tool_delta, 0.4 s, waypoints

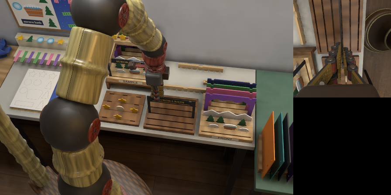R -23 1042 765, 1 100 0, -19 0 -98, 2. Base. Camera 1172, -5 81 59, 100 6 0

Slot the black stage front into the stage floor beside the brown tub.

R511503451500500500498 B500500500
